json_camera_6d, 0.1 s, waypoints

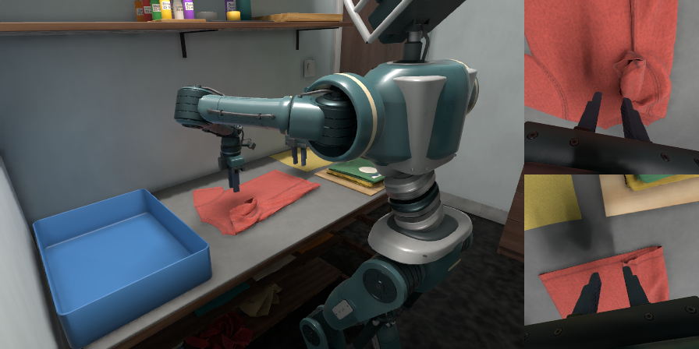R 158 -53 1335, 9 93 35, 68 20 -70, 34. L -98 42 1104, 3 92 40, 44 35 -83, 30. Base. Camera 570, -4 -92 -40
{"right": {"position": [0.158, -0.053, 1.335], "rotation": [0.726, -0.305, 0.616, 0.682, 0.202, -0.703], "gripper": 0.034}, "left": {"position": [-0.098, 0.042, 1.104], "rotation": [0.898, -0.205, 0.391, 0.440, 0.346, -0.829], "gripper": 0.030}, "base": [0.000, 0.000, 0.000]}

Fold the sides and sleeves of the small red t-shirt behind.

{"right": {"position": [0.159, -0.052, 1.335], "rotation": [0.726, -0.304, 0.617, 0.680, 0.187, -0.709], "gripper": 0.034}, "left": {"position": [-0.073, 0.044, 1.102], "rotation": [0.986, -0.097, 0.133, 0.160, 0.391, -0.906], "gripper": 0.030}, "base": [0.000, 0.000, 0.000]}
